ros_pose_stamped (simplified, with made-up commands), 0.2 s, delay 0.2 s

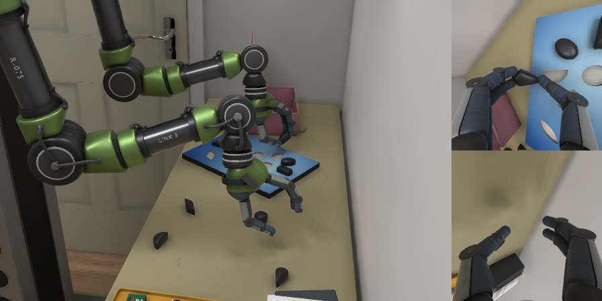R 573 -129 885, 66 3 -75, 66 46 60, 53, tips 0 -36 145, 12 34 147, -12 34 147. L 549 294 869, 52 28 -81, -47 -69 -55, 33, tips 0 26 145, 12 -23 146, -12 -24 146. Base. Camera 599 -1012 1487, -14 88 -46, 99 16 0
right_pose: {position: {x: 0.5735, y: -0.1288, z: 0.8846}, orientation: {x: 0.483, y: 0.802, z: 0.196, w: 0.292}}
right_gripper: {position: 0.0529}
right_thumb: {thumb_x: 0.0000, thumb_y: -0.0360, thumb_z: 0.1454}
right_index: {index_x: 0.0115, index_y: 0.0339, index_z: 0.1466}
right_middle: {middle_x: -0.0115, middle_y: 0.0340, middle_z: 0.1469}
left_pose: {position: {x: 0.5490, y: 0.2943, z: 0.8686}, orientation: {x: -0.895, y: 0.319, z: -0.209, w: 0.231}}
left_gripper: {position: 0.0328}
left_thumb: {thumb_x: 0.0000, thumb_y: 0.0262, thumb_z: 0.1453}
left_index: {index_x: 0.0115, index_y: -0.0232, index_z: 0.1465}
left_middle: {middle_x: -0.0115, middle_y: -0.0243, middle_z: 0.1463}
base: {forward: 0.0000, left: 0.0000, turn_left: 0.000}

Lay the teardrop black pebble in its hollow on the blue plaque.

right_pose: {position: {x: 0.5765, y: -0.1916, z: 0.8853}, orientation: {x: 0.262, y: 0.944, z: 0.048, w: 0.195}}
right_gripper: {position: 0.0533}
right_thumb: {thumb_x: 0.0000, thumb_y: -0.0363, thumb_z: 0.1454}
right_index: {index_x: 0.0115, index_y: 0.0337, index_z: 0.1468}
right_middle: {middle_x: -0.0115, middle_y: 0.0343, middle_z: 0.1469}
left_pose: {position: {x: 0.5102, y: 0.2710, z: 0.8736}, orientation: {x: -0.976, y: -0.010, z: -0.190, w: 0.107}}
left_gripper: {position: 0.0181}
left_thumb: {thumb_x: 0.0000, thumb_y: 0.0190, thumb_z: 0.1436}
left_index: {index_x: 0.0115, index_y: -0.0166, index_z: 0.1448}
left_middle: {middle_x: -0.0115, middle_y: -0.0177, middle_z: 0.1446}
